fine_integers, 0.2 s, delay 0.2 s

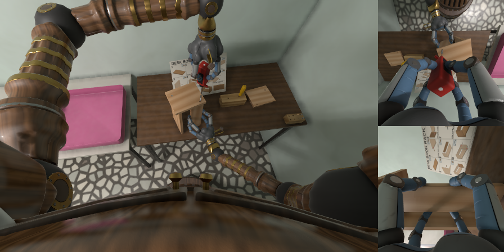R 597 -39 151, 89 45 0, -32 64 -70, 101, tips 0 -62 178, 52 -11 176, -9 59 177, -59 9 177. L 610 -54 538, -1 -3 -100, -80 60 -1, 35, tips 0 28 177, 27 0 177, 0 -27 177, -28 0 178. Base. Camera 98 0 1079, 42 1 -91, 2 -100 0
59702,-3892,15079,-9184,12797,-2491,10130,0,-6218,17778,5152,-1134,17561,-894,5872,17703,-5900,881,17713,60961,-5399,53776,14013,-27853,285,3464,0,2760,17709,2656,-6,17736,35,-2663,17727,-2769,10,17778,0,0,0

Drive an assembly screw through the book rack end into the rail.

59621,-3828,14957,-9253,12765,-2520,8610,-100,-3023,16777,1757,2460,15961,1319,1471,15904,-1396,-2321,15612,61059,-5350,52193,13998,-27833,276,1991,200,-245,15811,-1746,-213,14531,-72,1916,14329,1936,-11,14076,-5,6,2
